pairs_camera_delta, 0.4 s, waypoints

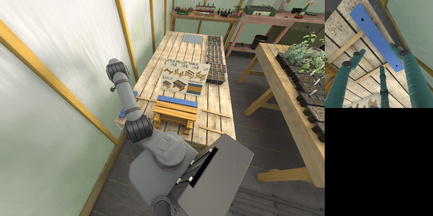R -302 -85 970, 1 59 80, -99 -12 9, 86. Base. Camera 832, 0 -58 -81

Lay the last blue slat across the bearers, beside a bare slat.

position x=-7 y=+12 z=+25 rotation rx=+0.5 ry=+3.2 rz=+5.3 | base forward=+0 left=+0 turn_left=+0.0
